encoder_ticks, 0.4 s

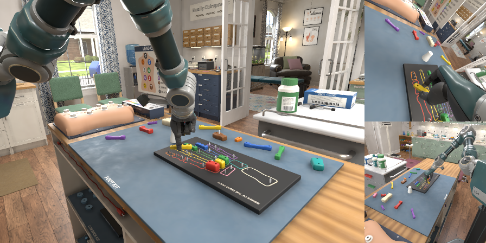R joints 46 136 -101 122 -1 14 83, 177 -498 79, 2 0 -100, 100 1 2, 1, tips 15 35 125, 16 58 127, 6 45 63, -10 43 56, -22 41 51. Torso joints 723. Base. Camera -478 -523 362, 95 2 -30, 1 -100 -4
2569,3598,901,3435,2037,2206,2987,1,15,35,125,16,58,127,6,45,63,-10,43,56,-22,41,51,723,0,0,2048

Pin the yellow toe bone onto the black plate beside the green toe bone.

2524,3531,1004,3540,2218,1818,3148,0,16,50,120,19,42,121,6,45,62,-10,44,55,-21,41,51,723,0,0,2048
